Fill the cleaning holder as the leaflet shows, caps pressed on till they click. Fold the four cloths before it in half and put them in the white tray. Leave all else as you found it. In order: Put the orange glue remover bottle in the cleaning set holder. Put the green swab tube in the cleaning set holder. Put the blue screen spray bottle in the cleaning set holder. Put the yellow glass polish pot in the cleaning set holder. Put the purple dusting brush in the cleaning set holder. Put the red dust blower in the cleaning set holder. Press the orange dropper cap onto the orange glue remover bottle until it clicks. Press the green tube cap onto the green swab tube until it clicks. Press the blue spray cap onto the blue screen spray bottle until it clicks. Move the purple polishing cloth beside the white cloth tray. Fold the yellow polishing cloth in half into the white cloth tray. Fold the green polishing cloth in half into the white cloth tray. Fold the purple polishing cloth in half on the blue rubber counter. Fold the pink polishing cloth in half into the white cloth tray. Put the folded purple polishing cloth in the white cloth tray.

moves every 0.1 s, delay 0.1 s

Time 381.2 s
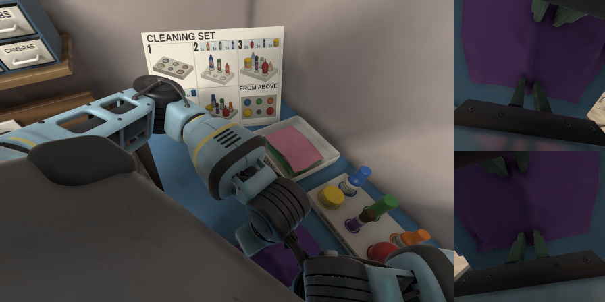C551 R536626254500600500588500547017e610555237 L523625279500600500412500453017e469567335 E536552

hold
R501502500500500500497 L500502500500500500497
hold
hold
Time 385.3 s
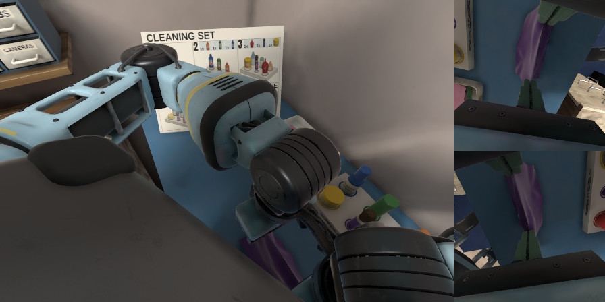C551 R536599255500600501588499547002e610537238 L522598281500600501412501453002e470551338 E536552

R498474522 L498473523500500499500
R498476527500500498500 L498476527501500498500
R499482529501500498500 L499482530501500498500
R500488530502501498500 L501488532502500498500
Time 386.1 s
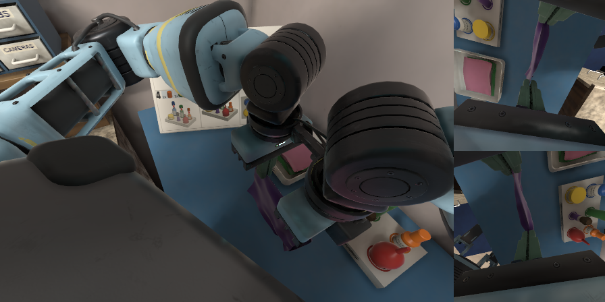C551 R536584279505600502589494546002e602528245 L522583304506600503411506455002e454543342 E536552

R508497545502501496500 L509497546503501496500e485500501
R510497545502501495500 L510497545503501495500e489500500
R512498543503500495500 L511498544503500495500e492500500
R514499540503500495500 L513499541503500495500
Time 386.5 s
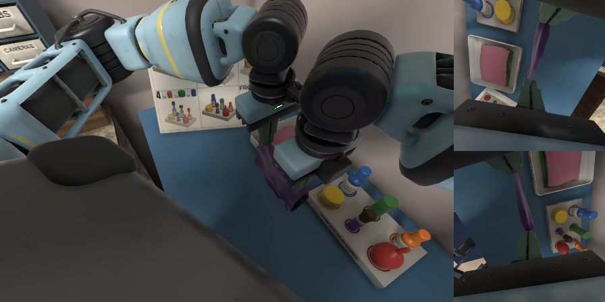C551 R539582299511599505589488544002e595527250 L526581324511599505411513456002e447543342 E536552

R517501538503500495500 L516499539503500496500
R519501537503500495500e487499508 L518499538504500495500
R521501537503500495500e486498508 L520500537504500495500
R522501537503500495500e485500509 L521500537503499495500
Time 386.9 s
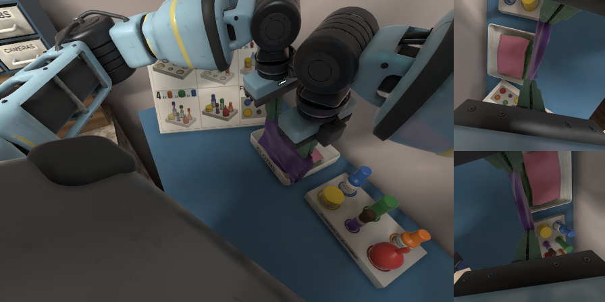C551 R546582316518598509588480544002e589527254 L533581341518598509412520457002e448543342 E536552

R523501535503500494500 L523500536503499495500
R524501533503500494500 L524500533504500495500
R525502527503500495500 L524502527504500495500
R525502522502500495500 L524501522503500495500
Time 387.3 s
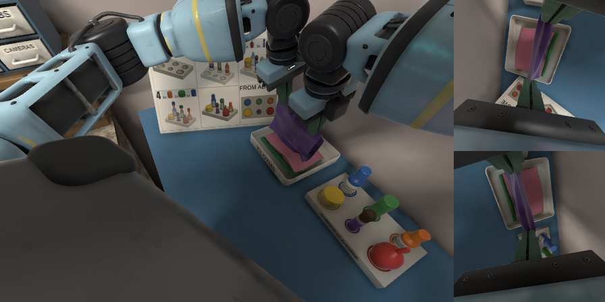C551 R555582331525596512586472543002e582527258 L543581356525596512414528457002e454544342 E536552

R524503517502500496500 L523501516503500496500
R523504513502500496500 L522502513502500496500
R523505510502500496500 L522504511502499496500e517499497
R522506510502500496500 L521505510502499497500
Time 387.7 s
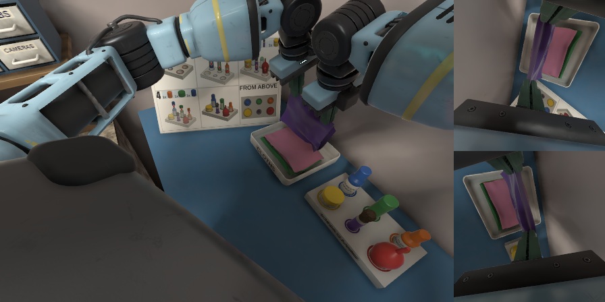C551 R566583339530594515584466542002e580529260 L553582364531594515416534458002e462545340 E536552

R520507510502500497500 L519505509502500497500
R518508509501500497500 L517507509502500497500
R514508507501500497500e498501500 L513507508502500497500
R511508505501500497500e498502501 L510507506
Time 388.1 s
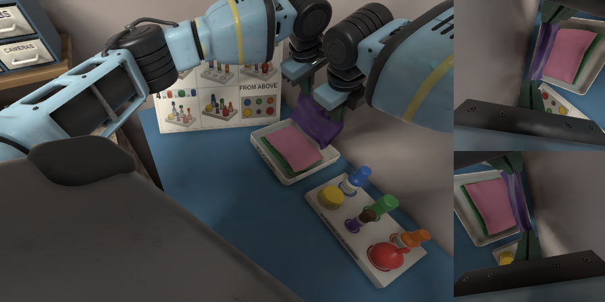C551 R574585343534592517583462542002e579532260 L562584368535592517418539459002e469545339 E536552

R509508503501500498500e500504501 L507508504501500498500
R506509502 L506508503
R505509502501501499500 L503508502501500499500
R503507501 L502506501
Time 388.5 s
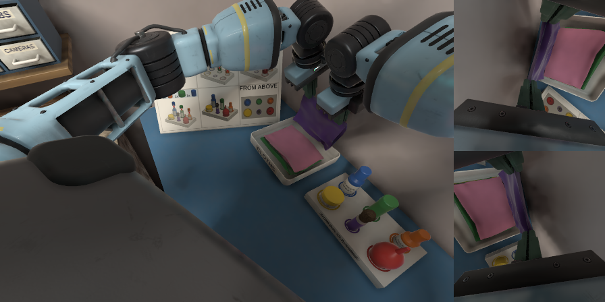C551 R578589345536591519581459541002e579533261 L566588370537591518419541459002e472547338 E536552

R501505500500500499500 L501505501
R500503499 L500503501
hold
hold
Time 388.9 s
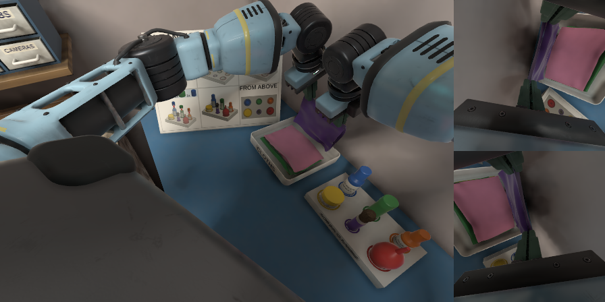C551 R578591345537591519581458541002e579534261 L566590370538591519419542460002e472548337 E536552

R501500500 L500500500
hold
hold
hold
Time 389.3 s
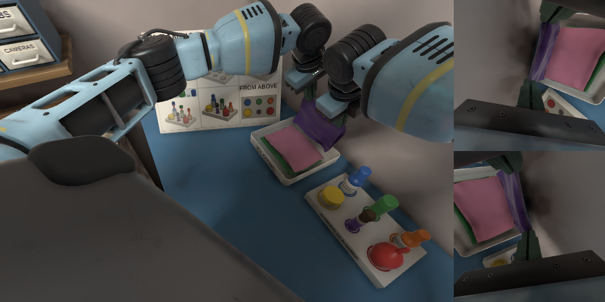C551 R579591345537591519581458541002e579534261 L566590370538591519419542460002e472548337 E536552

hold
hold
hold
hold
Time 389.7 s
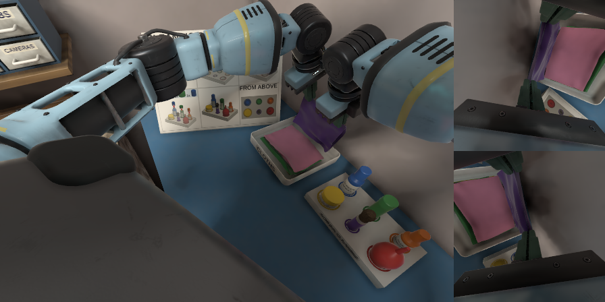C551 R579591345537591519581458541002e579534261 L566590370538591519419542460002e472548337 E536552

hold
hold
hold
hold
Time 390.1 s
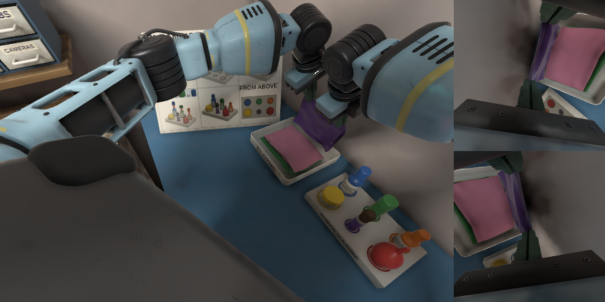C551 R579591345537591519581458541002e579534261 L566590370538591519419542460002e472548337 E536552

hold
hold
hold
hold
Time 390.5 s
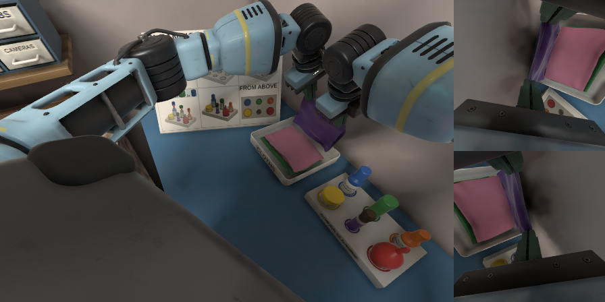C551 R579591345537591519581458541002e579534261 L566590370538591519419542460002e472548337 E536552

hold
hold
R500501500 L500501501
R500503500 L500503501
R501505500 L500505500
